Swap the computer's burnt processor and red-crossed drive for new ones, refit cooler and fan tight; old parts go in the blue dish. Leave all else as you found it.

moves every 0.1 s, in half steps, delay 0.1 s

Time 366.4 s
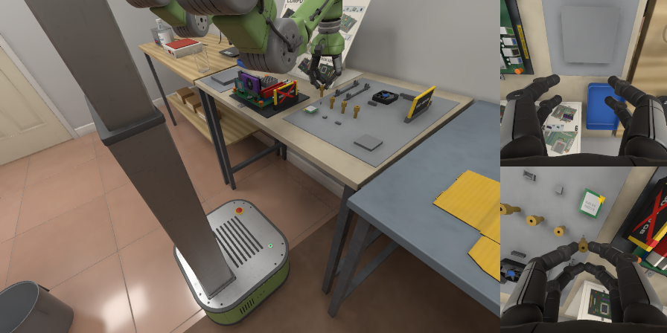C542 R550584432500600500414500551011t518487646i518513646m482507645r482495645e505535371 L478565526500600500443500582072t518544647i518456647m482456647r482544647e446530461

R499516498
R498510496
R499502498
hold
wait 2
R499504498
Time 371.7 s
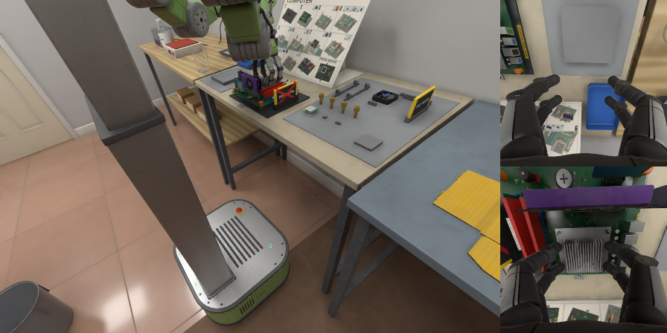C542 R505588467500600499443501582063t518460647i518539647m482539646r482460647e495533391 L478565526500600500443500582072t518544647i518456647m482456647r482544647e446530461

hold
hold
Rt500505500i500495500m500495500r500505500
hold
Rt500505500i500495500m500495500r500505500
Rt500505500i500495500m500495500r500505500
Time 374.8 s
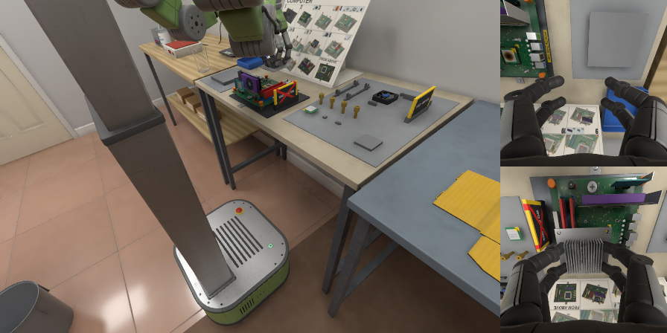C542 R514568457500600500443500582048t518468646i518532646m482532646r482468646e497531387 L486566509500600500443500582058t518538640i518464640m482464640r482536640e445531451

R573502415 L528502438t500498496i500503493m500503493r500497493
R574500414 L528500438i500504494m500504494r500496494
R576500413 L528502438t500494495i500504496m500504496r500495496
R576502413 L530502437t500498497i500504498m500504498r500496498
R576502413 L530502437t500494497i500504499m500504499r500496499
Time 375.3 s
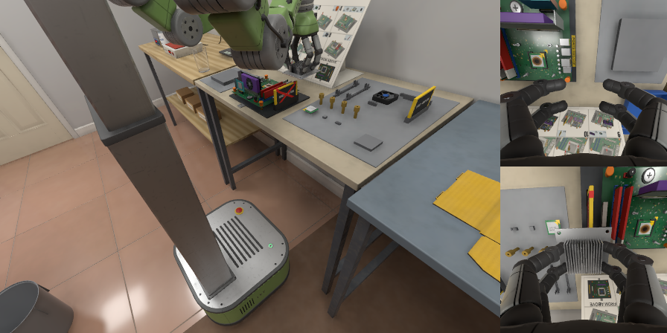C542 R534568436500600501443499582048t518468646i518532646m482532646r482468646e500533372 L494567494500600500443500582047t518532632i518469631m482469631r482531631e443532443

R576502413 L528502438t500498499i500504500m500504500r500496500
R576500413 L529502440t500493499i500505500m500505500r500495500
R575500416 L529502440t500497500i500504500m500504500r500496500
R575500416 L527506441t500495500i500504500m500504500r500496500
R576502413 L525514444
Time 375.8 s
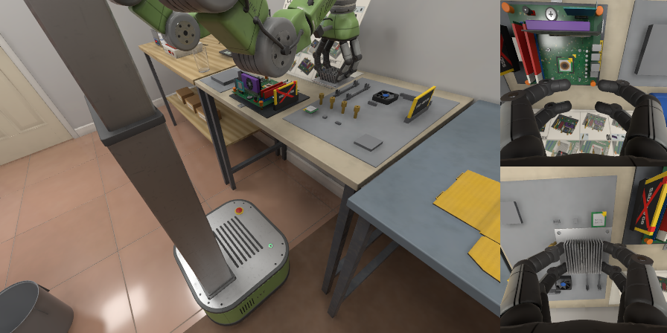C542 R554569413500600501443499582048t518468646i518532646m482532646r482468646e502533363 L502568477500600500443500582035t518526631i518475630m482475630r482525630e442533438

R577502415 L520526453t500499500i500501500m500501500r500499500
R575502416 L517538466t500497498i500508497m500508497r500492497
R569502421 L509552478t500499500i500501500m500501500r500499500
R560506430 L502562490t500497499i500505499m500505499r500495499
R549516444 L498560496t500500501i500497502m500497502r500503502
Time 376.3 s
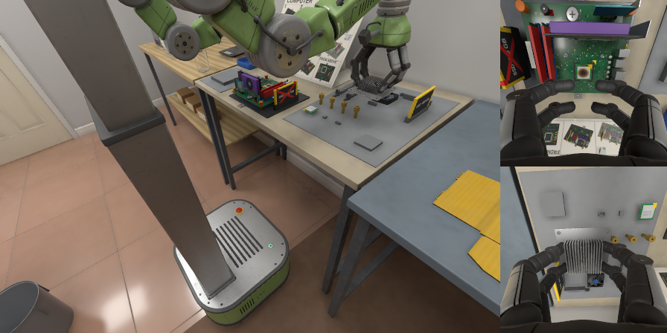C542 R574570392500600501443499582048t518468646i518532646m482532646r482468646e507531360 L507578468500600500443500582026t518522630i518480629m482480629r482520629e442539436

R535528461 L497548499i500497501m500497501r500503501
R521542475 L497528499
R509554487 L497512499
R502564495
R499568498
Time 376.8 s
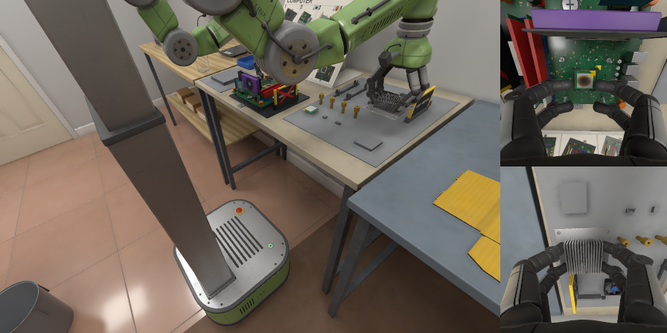C542 R581581384499600500443500582048t518468646i518532646m482532646r482469646e510534359 L507587468500600500443500582029t518522631i518478631m482478631r482522631e439542435

R498562501
R498548501
R498528501
hold
hold
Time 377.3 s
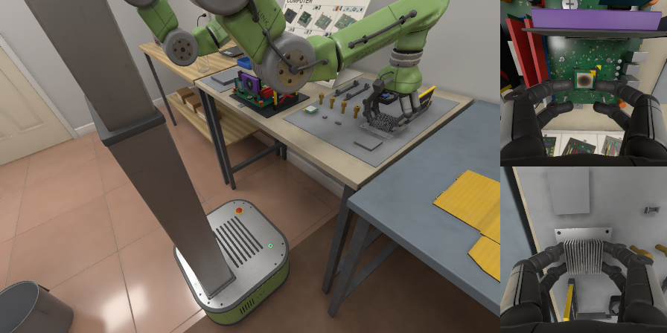C542 R581594384500600500443500582048t518468646i518532646m482532646r482469646e509538358 L507587468500600500443500582029t518522631i518477631m482477631r482522631e439542435

R497498499
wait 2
R498498501
R496498502 L496498502
hold
L498500501
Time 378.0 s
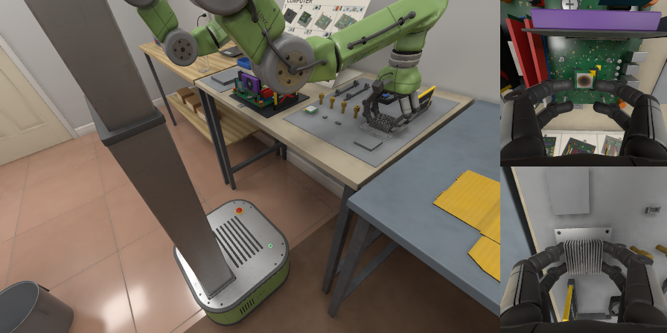C542 R581594384500600500443500582048t518468646i518532646m482532646r482469646e508538358 L507587468500600500443500582029t518522631i518477631m482477631r482522631e439542435

hold
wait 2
R498500501
R498502501
R497504499
hold
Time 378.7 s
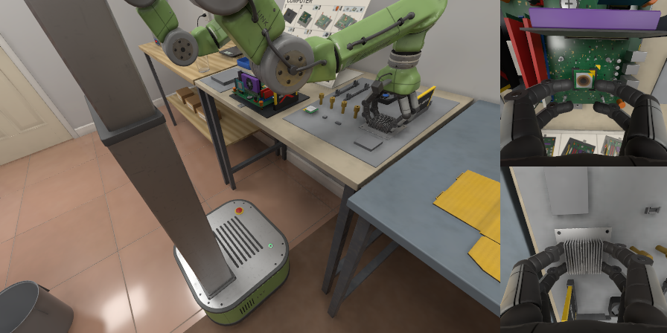C542 R581594384500600500443500582048t518468646i518532646m482532646r482469646e508538358 L507587468500600500443500582029t518522631i518477631m482477631r482522631e439542435

R497502499
hold
R499498498
hold
hold
R498498501
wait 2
Rt500519495i500472491m500472491r500527492 L497512499
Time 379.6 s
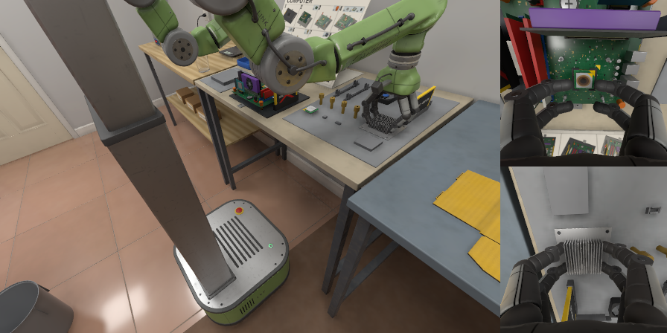C542 R581595384500600500443500582048t518468646i518532646m482532646r482468646e508538358 L507587468500600500443500582029t518522631i518477631m482477631r482522631e439542435

R497500499500498500500t500509498i500487497m500487497r500513497 L497524499
Rt500499500i500500501m500500501r500500501 L497530499
R497500499500500500500i500501500m500501500r500499500 L500526500
Rt500499500i500501500m500501500r500499500 L497522499
R499498498t500498500i500501500m500502500r500499500 L497516499
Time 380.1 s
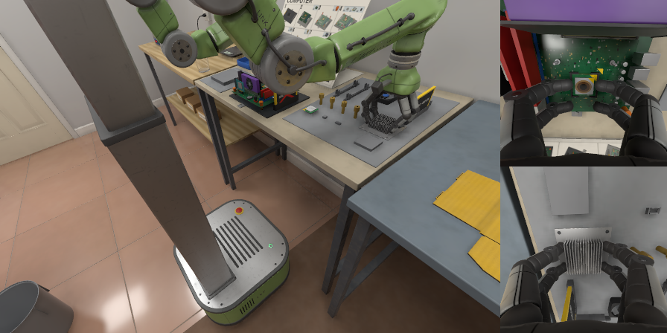C542 R581595384500600500443500582052t518466646i518534647m482534647r482466647e508538358 L507593468500600500443500582029t518522631i518477631m482477631r482523631e439543434

R500482500t500496500i500503500m500503500r500497500 L497508499
R498464501t500494500i500506500m500506500r500494500
R497448499m500504500
R497440499t500498500i500503500
R499436498
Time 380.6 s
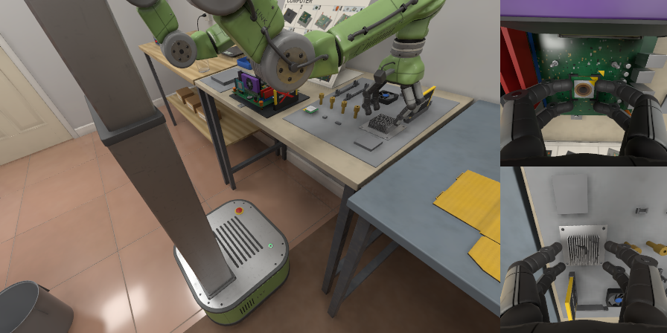C542 R581587384500600500443500582064t518460646i518540647m482539647r482461647e509537358 L507595468500600500443500582029t518522631i518477631m482477631r482523631e438543434

R499438498501500502500
R500448500
R500462500
R497480499
hold
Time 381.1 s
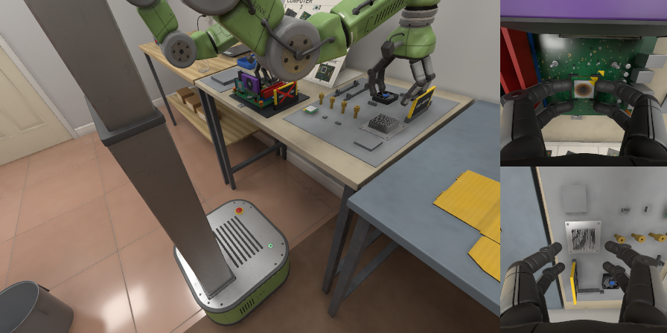C542 R581574384500600501443499582064t518460646i518540647m482539647r482460647e511533359 L507595468500600500443500582029t518522631i518477631m482477631r482523631e438543434

hold
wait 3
L498502501
hold
hold
hold
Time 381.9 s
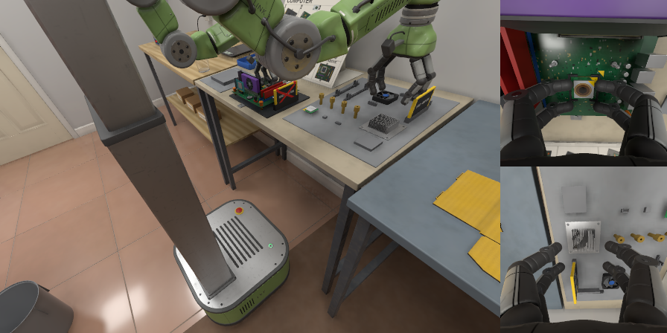C542 R581573384500600501443499582064t518460646i518540647m482539647r482460647e511533359 L507595468500600500443500582029t518522631i518477631m482478631r482522630e438543434

L499500498t500495500i500505500m500505500r500495500
hold
L497502499t500499500i500502500m500502500r500498500
Lt500498499i500502499m500501499r500499499
Lt500497498i500504497m500503498r500497498
L499500498i500504498
Lt500496499i500505498m500503499r500497499
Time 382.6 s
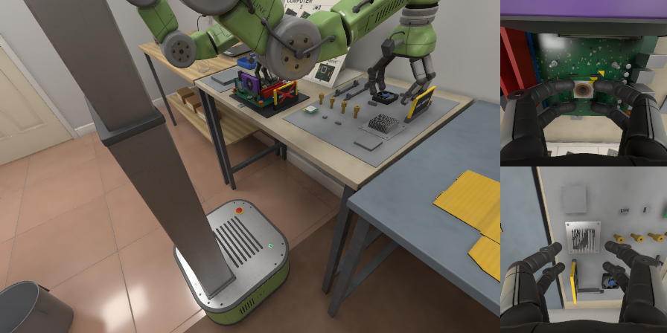C542 R581573384500600501443499582064t518460646i518540647m482539647r482460647e511533359 L507595468500600500443500582023t518519630i518480630m482482630r482518630e438543434

hold
hold
L497494499
L499488498
L500484500
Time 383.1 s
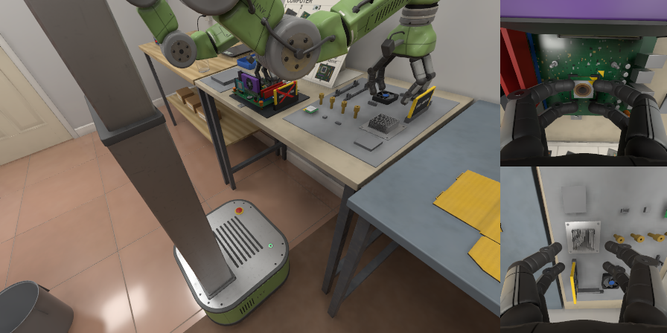C542 R581573384500600500443499582064t518460646i518540647m482539647r482460647e511533359 L507595468500600500443500582023t518519631i518480630m482485629r482515629e438543434

L498486501
L497486499
L497486499
L498490501
hold
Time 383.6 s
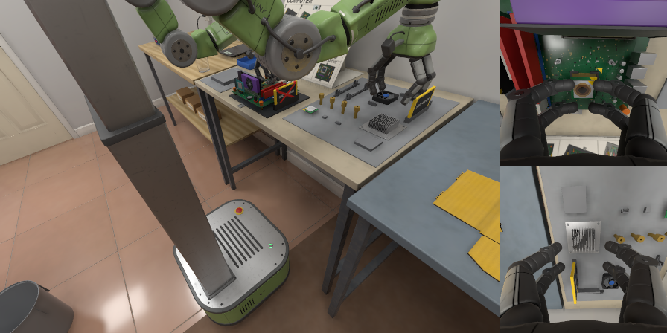C542 R581573384500600501443499582064t518460646i518540647m482539647r482460647e511533359 L507591468500600500443500582023t518519631i518480630m482485629r482515629e439543434

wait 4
Rt500498501i500502501m500502501r500498501
Rt500490503i500510502m500511502r500490502
Rt500478503i500522502m500522502r500478502
Rt500474500i500528499m500528499r500472499
Rt500479498i500523498m500523498r500477498
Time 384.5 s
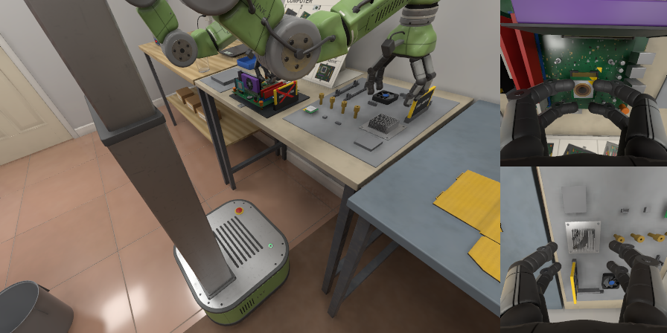C542 R581573384500600501443499582087t519448649i518551649m482551649r482449649e511533359 L507591468500600500443500582023t518519631i518480630m482485629r482515629e439543435

Rt500487497
Ri500505499
Rt500498499
hold
R494498505t500505500i500495500m500495500r500505500 L497486499
